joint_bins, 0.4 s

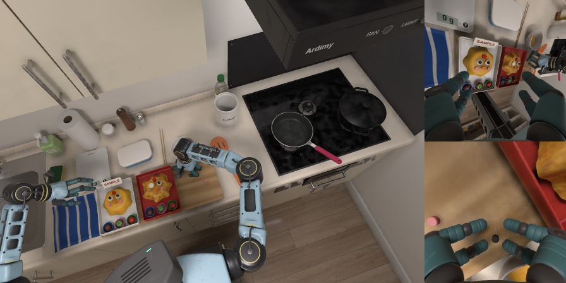R joints 85 28 -100 78 96 -78 -6, 512 -110 895, -11 8 -99, 58 82 0, 21, tips 18 -19 109, 19 19 109, -19 18 109, -19 -18 109. L joints 87 73 -71 94 -63 88 -55, 482 298 1110, 9 -52 -85, 15 -83 53, 86, tips 19 51 131, 19 -51 131, -19 -51 131, -19 51 131. Torso joints 724. Base. Camera 60 -159 2061, 44 -9 -89, -30 -95 -5

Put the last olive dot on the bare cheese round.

125 127 127 128 126 131 129 49 128 128 128 128 128 128 128 128 128 128 128 128 128 128 128 128 128 128 128 197 128 128 128 128 128 128 128 128 128 128 128 128 128 128 128 128
